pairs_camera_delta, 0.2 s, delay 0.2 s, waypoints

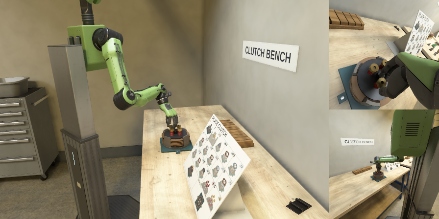R 39 97 1389, -1 93 38, 60 30 -74, 20, tips 10 27 124, 25 63 125, 8 60 125, -10 43 55. Base. Camera 646, -5 -95 -32

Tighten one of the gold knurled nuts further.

position x=+0 y=+0 z=+2 rotation rx=+0.2 ry=+0.2 rz=+0.1 grip=+9 thumb thumb_x=+4 thumb_y=-1 thumb_z=+0 index index_x=+0 index_y=+5 index_z=+0 middle middle_x=-1 middle_y=+11 middle_z=+0 ring ring_x=+0 ring_y=-2 ring_z=+8 | base forward=+0 left=+0 turn_left=+0.0
